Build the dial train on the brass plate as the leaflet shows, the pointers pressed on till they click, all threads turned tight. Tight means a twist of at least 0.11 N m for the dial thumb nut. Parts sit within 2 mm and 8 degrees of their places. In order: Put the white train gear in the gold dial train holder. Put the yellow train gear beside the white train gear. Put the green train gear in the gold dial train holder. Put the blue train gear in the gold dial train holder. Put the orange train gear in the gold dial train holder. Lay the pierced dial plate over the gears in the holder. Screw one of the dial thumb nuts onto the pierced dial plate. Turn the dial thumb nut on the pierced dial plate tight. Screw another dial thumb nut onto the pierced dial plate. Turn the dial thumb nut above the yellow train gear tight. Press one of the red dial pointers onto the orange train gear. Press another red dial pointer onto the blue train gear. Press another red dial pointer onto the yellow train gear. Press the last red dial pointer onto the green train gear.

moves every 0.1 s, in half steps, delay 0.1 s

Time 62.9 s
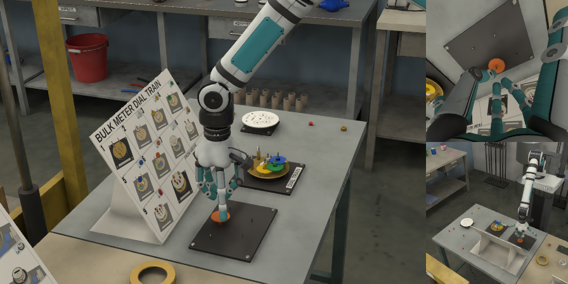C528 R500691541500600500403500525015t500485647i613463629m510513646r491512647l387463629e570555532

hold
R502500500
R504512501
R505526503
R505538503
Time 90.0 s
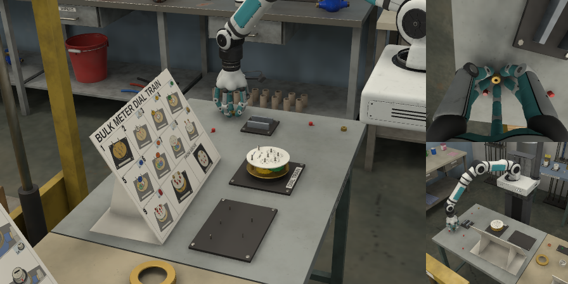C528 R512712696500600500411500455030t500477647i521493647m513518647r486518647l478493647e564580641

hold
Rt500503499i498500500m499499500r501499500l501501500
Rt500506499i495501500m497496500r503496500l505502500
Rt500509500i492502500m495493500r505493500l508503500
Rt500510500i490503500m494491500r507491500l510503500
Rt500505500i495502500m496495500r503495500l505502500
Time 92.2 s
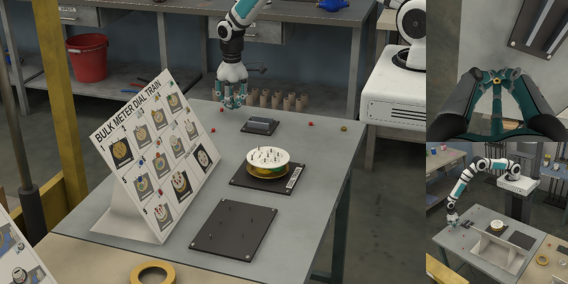C528 R514701690500600500420500441014t500486647i513495646m509512647r491513647l486495646e566568637

R516456410500440500500
R517464404498430500500
R519470400498424500500
R518476398500420500500
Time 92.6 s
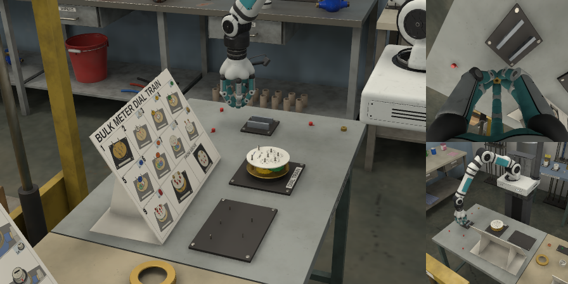C528 R517693670500600500458500409014t500486647i513495647m509512647r491512647l486495646e568553626

R518480398500416498500
R518484398500414498500
R518486398498414500500
R520490396498416500500
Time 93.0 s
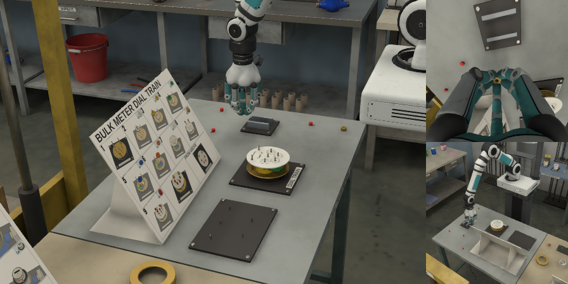C528 R521690644500600500529500404014t500486647i513495647m509512647r491512647l486495646e569543615

R520492396498420500500
R520494398500424500500
R519498400500432500500
R519502404498440500500
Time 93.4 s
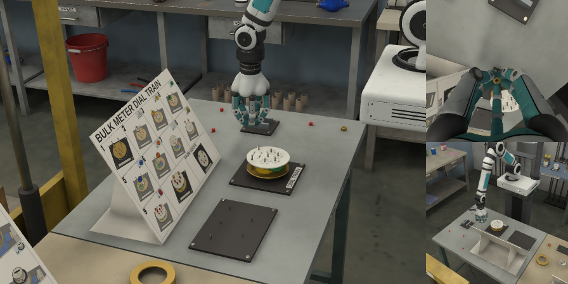C528 R524689625500600501571501429014t500486647i513495647m509512647r491512647l486495646e569537604

R518504418498454500500
R514506435498468500500
R509510454498480500500
R508510472498490500500
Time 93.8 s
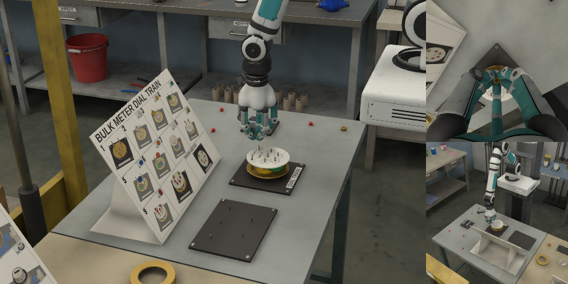C528 R527691609500600500588500452014t500486647i513495647m509512647r491512647l486495646e568536597

R506506487
hold
R502500500500500500500
Rm494493495r505493496l507504496
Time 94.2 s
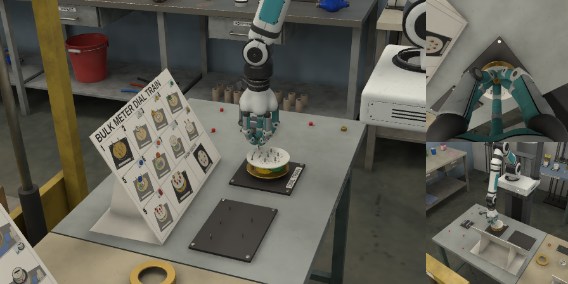C528 R527692608500600500588500452014t500486647i513495647m509512647r491512647l486495646e567536596

hold
R502498502
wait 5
R505498503
hold
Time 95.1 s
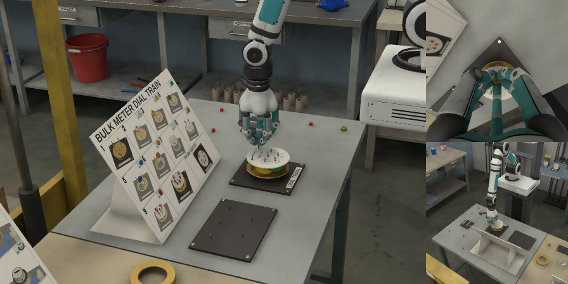C528 R527692608500600500588500452014t500486647i513496647m509512647r491513647l486496646e567536596

hold
hold
R502502500
R502506500
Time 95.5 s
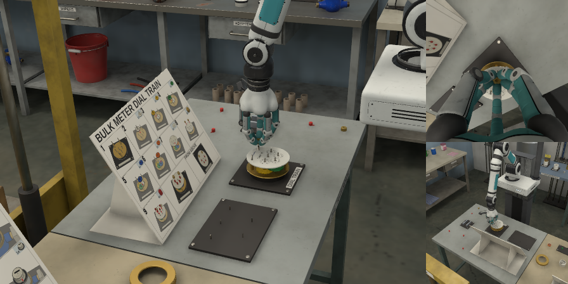C528 R528692608500600500588500452014t500486647i513496647m509512647r491513647l486496646e567536596

R502508500
R502510500
R502510502
R502508502
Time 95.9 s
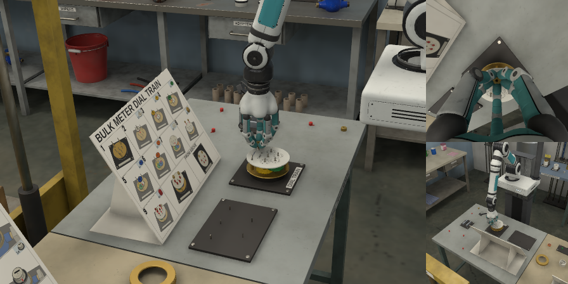C528 R527694608500600500588500452014t500486647i513496647m509512647r491513647l486496646e566538597

R504510501
R502510500
R502508500
hold
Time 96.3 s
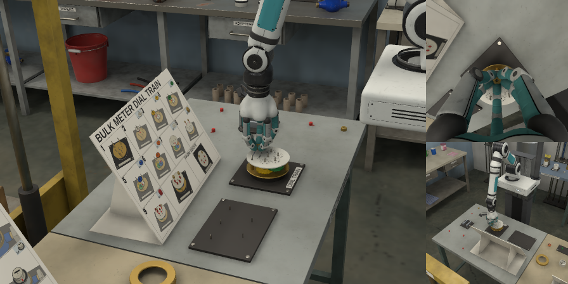C528 R527697608500600500588500452014t500486647i514495647m509512647r491512647l486496646e564539597

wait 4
Rm495493496r503492496l507502497
hold
hold
Rt500509495i490503494m493490493r506490494l509504494
R504498499500502500500m492490493l510504494
R504498499500530500500i489504494
R502498500500572500500i490504494
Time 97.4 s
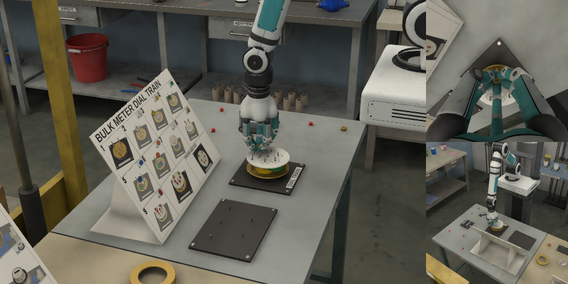C528 R528697608500600500579500439013t500486646i513495646m509512646r491512647l486495646e564539597

R502498500500598500500
R502498500500604500500
R502498500500606500500
R502498500500606500500
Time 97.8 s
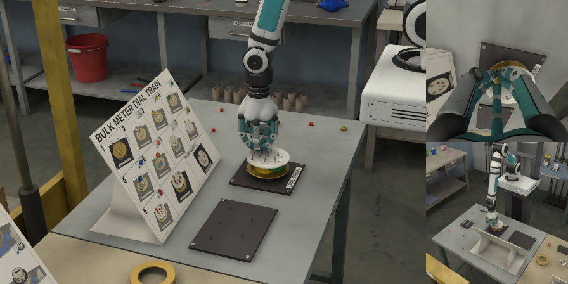C528 R528697608500600500523500403013t500486646i513495646m509512646r491512647l486495646e564539597

R502498498500606500500
R502498500500606500500
R502498500500606500500
R502498500500606500500
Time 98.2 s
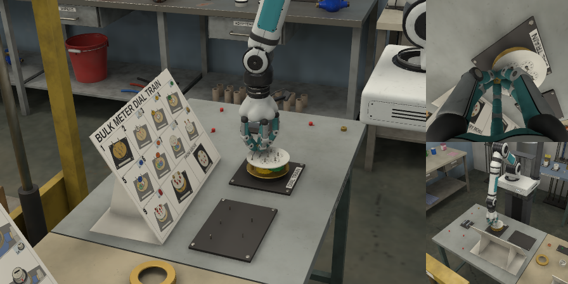C528 R528697608500600500447500415013t500486646i513495646m509512646r491512647l486495646e564539597

R502498500500606500500
R502498500500606502500i491506495r505489494
R500498500500604502500
R500498500500604500500
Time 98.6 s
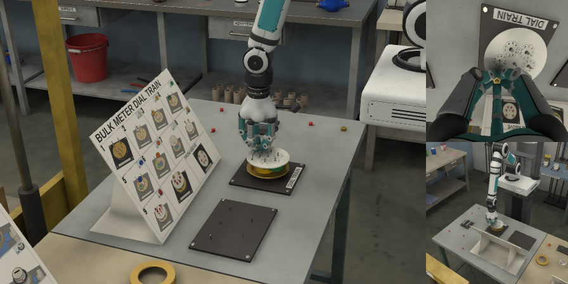C528 R528697608500600500401500487013t500486646i513495646m509512646r491512647l486495646e564539597

R500498500500604500500
R502498502500606500500
R502498502500606502500
R502500502500604502500
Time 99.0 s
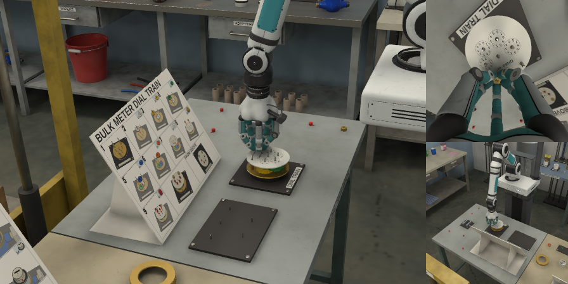C528 R528697608500600501415500553013t500486646i513496647m508512646r491512647l486495646e564539597

R502498502500604500500
R502498502498606500500
R502500502500606502500i490504494m493490494r506489493l510505494
R502498502500604502500
